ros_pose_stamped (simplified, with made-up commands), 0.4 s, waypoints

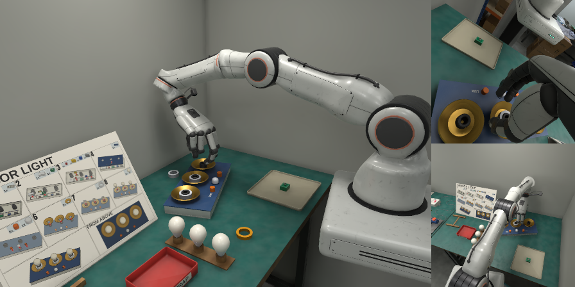R 647 -180 112, 0 -1 -100, -96 29 0, 46, tips 22 33 176, 34 100 178, 9 100 178, -14 57 94, -31 56 85. Base. Camera 151 775 594, 39 -84 -37, -91 -41 -1
pose: {position: {x: 0.6467, y: -0.1800, z: 0.1115}, orientation: {x: 0.595, y: -0.804, z: 0.004, w: 0.006}}
gripper: {position: 0.0460}
thumb: {thumb_x: 0.0215, thumb_y: 0.0328, thumb_z: 0.1763}
index: {index_x: 0.0336, index_y: 0.1000, index_z: 0.1781}
middle: {middle_x: 0.0088, middle_y: 0.1004, middle_z: 0.1776}
ring: {ring_x: -0.0139, ring_y: 0.0574, ring_z: 0.0940}
little: {little_x: -0.0305, little_y: 0.0556, little_z: 0.0850}
base: {forward: 0.0000, left: 0.0000, turn_left: 0.000}

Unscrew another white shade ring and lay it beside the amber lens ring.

pose: {position: {x: 0.6546, y: -0.1325, z: 0.1117}, orientation: {x: 0.381, y: -0.925, z: -0.002, w: 0.001}}
thumb: {thumb_x: 0.0216, thumb_y: 0.0325, thumb_z: 0.1763}
index: {index_x: 0.0336, index_y: 0.1001, index_z: 0.1783}
middle: {middle_x: 0.0088, middle_y: 0.1007, middle_z: 0.1777}
ring: {ring_x: -0.0139, ring_y: 0.0574, ring_z: 0.0934}
little: {little_x: -0.0296, little_y: 0.0556, little_z: 0.0843}
base: {forward: -0.0001, left: -0.0001, turn_left: 0.000}
